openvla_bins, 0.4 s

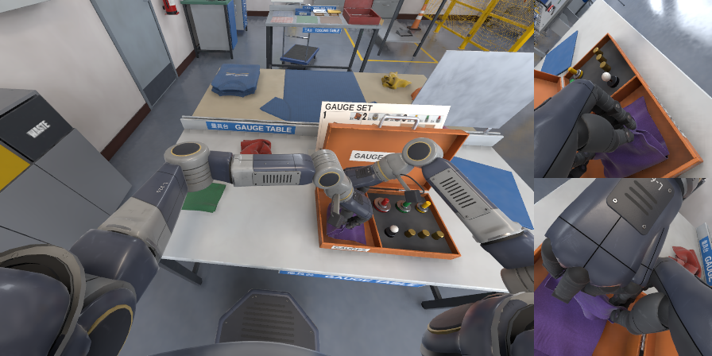R 254 67 607, 0 61 79, -99 -13 10, 0, tips 15 37 125, 25 50 126, 8 53 126, -10 43 56, -22 42 51. L 239 133 555, 0 61 79, -99 -13 10, 0, tips 13 -40 126, 24 -50 126, 5 -52 127, -10 -43 56, -22 -42 51. Base. Head 5 52. Camera 606, 0 -61 -79

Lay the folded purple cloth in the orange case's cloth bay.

111 125 128 128 128 128 0 128 128 128 128 128 128 128 128 128 128 128 128 128 128 128 111 125 128 128 128 128 1 128 128 128 128 128 128 128 128 128 128 128 128 128 128 128 128 128 128 128 128
